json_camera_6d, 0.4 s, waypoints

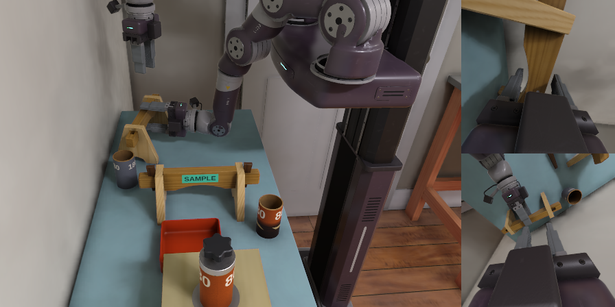R -221 -227 973, -5 83 56, -35 51 -79, 34. L -252 -111 1125, -99 -10 5, 5 -82 -57, 60. Base. Camera 644, 4 -83 -56
{"right": {"position": [-0.221, -0.227, 0.973], "rotation": [0.936, 0.231, -0.265, -0.348, 0.511, -0.786], "gripper": 0.034}, "left": {"position": [-0.252, -0.111, 1.125], "rotation": [-0.093, 0.566, -0.819, 0.053, -0.819, -0.572], "gripper": 0.060}, "base": [0.000, 0.000, 0.000]}

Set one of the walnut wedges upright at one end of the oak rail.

{"right": {"position": [-0.220, -0.227, 0.973], "rotation": [0.936, 0.231, -0.265, -0.348, 0.511, -0.786], "gripper": 0.034}, "left": {"position": [-0.203, -0.106, 1.113], "rotation": [-0.148, 0.430, -0.891, -0.028, -0.902, -0.431], "gripper": 0.060}, "base": [0.000, 0.000, 0.000]}
